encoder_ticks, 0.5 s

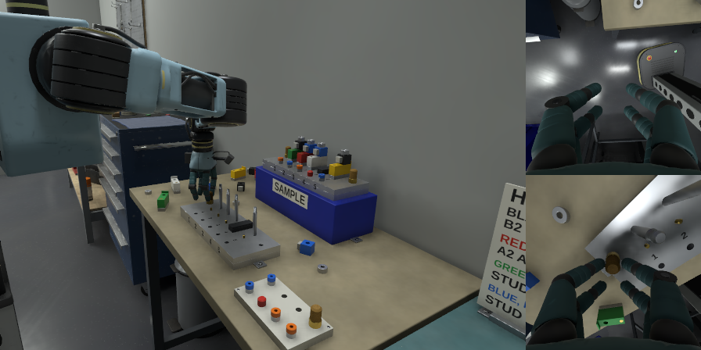R joints 78 -9 -102 61 -95 75 33, 452 104 910, 0 0 -100, -78 -62 0, 21, tips 18 -19 131, 19 19 131, -19 18 131, -19 -18 131. L joints 98 124 -99 135 -95 91 -94, 246 451 1030, 0 0 -100, -25 -97 0, 32, tips 19 24 131, 19 -24 131, -19 -24 131, -19 24 131. Torso joints 780. Base. Camera -93 -752 1288, 64 71 -30, 74 -67 2
2941,1950,887,2743,963,2905,2424,21,18,-19,131,19,19,131,-19,18,131,-19,-18,131,3160,3463,925,3585,969,3088,983,32,19,24,131,19,-24,131,-19,-24,131,-19,24,131,780,0,0,2048

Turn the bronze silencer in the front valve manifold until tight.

2943,1952,886,2750,963,2906,2376,0,18,-10,129,19,9,128,-19,9,128,-19,-10,128,3160,3463,925,3585,969,3088,983,32,19,24,131,19,-23,131,-19,-24,131,-19,24,131,780,0,0,2048
